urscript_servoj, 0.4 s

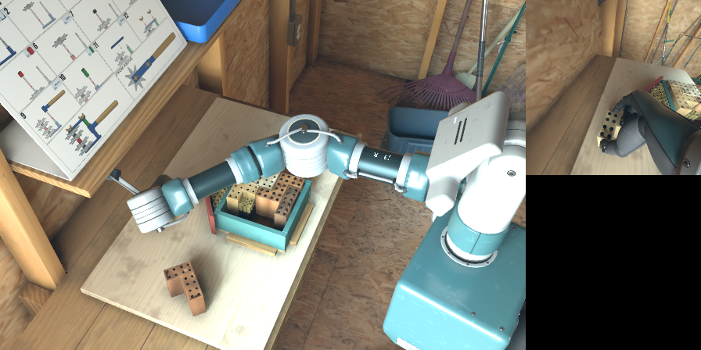R joints 86 -5 -100 54 -130 97 -26, 699 50 89, 49 5 -87, 10 -99 0, 36, tips 15 11 124, 15 80 125, 7 44 73, -10 41 65, -21 39 58. Torso joints 670. Base. Camera 42 542 1077, 38 -54 -75, -82 -57 -1
servoj([1.5087, -0.0833, -1.7409, 0.9446, -2.2767, 1.6925, -0.4481])
rq_move(160)
set_thumb([0.015, 0.011, 0.124])
set_index([0.015, 0.080, 0.125])
set_middle([0.007, 0.044, 0.073])
set_ring([-0.010, 0.041, 0.065])
set_little([-0.021, 0.039, 0.058])
set_torso([0.670])
set_base([0.000, 0.000, 0.0000])

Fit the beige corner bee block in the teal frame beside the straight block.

servoj([1.5228, -0.0770, -1.7343, 0.9628, -2.2699, 1.7078, -0.4483])
rq_move(202)
set_thumb([0.017, 0.045, 0.117])
set_index([0.019, 0.047, 0.116])
set_middle([0.007, 0.044, 0.069])
set_ring([-0.010, 0.040, 0.061])
set_little([-0.020, 0.040, 0.054])
